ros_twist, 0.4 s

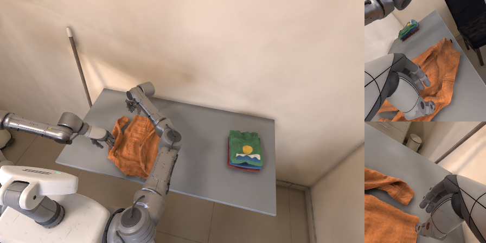R 759 61 73, -2 -5 -100, 28 96 -5, 30, tips 15 28 134, 25 74 135, 6 73 135, -11 74 131. L 479 122 84, 2 -8 -100, -22 97 -9, 31, tips 15 -28 134, 25 -75 135, 6 -75 135, -11 -75 131. Base. Camera -42 -404 1104, 60 13 -79, 22 -97 1

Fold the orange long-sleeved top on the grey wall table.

right_twist: {linear: {x: -0.001, y: 0.015, z: -0.057}, angular: {x: 0.00, y: -0.01, z: 0.19}}
right_gripper: {position: 0.028}
right_thumb: {thumb_x: 0.001, thumb_y: 0.003, thumb_z: 0.000}
right_index: {index_x: 0.000, index_y: 0.000, index_z: 0.000}
right_middle: {middle_x: 0.000, middle_y: 0.000, middle_z: 0.000}
right_ring: {ring_x: 0.000, ring_y: 0.000, ring_z: 0.000}
left_twist: {linear: {x: -0.018, y: -0.018, z: -0.057}, angular: {x: 0.00, y: 0.01, z: -0.07}}
left_gripper: {position: 0.028}
left_thumb: {thumb_x: 0.001, thumb_y: 0.001, thumb_z: 0.002}
left_index: {index_x: 0.000, index_y: 0.001, index_z: 0.000}
left_middle: {middle_x: 0.000, middle_y: 0.000, middle_z: 0.000}
left_ring: {ring_x: 0.000, ring_y: 0.000, ring_z: 0.000}
cmd_vel: {linear: {x: 0.000, y: 0.000}, angular: {z: 0.000}}
